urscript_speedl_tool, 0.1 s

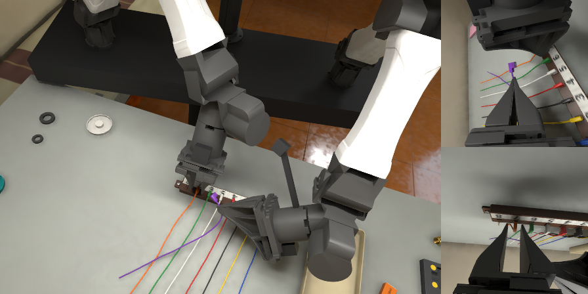R 21 571 285, -18 79 -59, 95 0 -30, 20. L 65 523 220, -84 54 5, 42 59 70, 0. Camera 601, 10 83 56, 99 -11 0

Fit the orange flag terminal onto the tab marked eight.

speedl(in_tool([0.011, 0.002, -0.006, 0.00, 0.00, 0.00]), a=5) # right
rq_move(188) # right
speedl(in_tool([0.000, 0.000, 0.000, 0.00, 0.00, 0.00]), a=5) # left
rq_move(255) # left
